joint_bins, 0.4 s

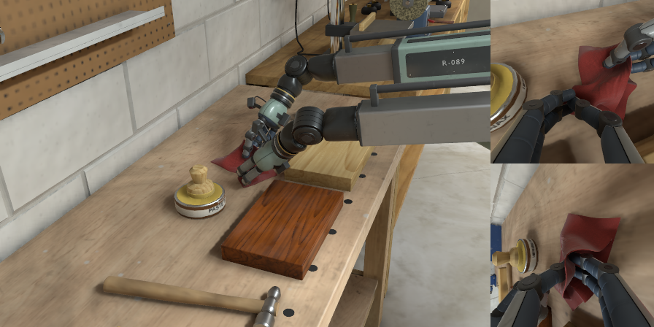R joints 43 80 114 43 -62 86, 600 -479 29, 67 20 -71, -54 -52 -66, 0, tips 0 -8 146, 12 3 147, -12 4 147. L joints -39 81 231 25 -41 48, 635 -385 23, 34 -63 -70, -91 -41 -7, 0, tips 0 1 144, 12 -4 146, -12 -3 145. Torso joints 664. Camera 969 613 615, -28 -84 -47, -94 34 -5

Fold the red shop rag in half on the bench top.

128 129 128 127 127 134 0 128 125 130 128 131 129 128 131 129 128 128 128 128 128 128 0 128 128 128 128 128 128 128 128 128 128
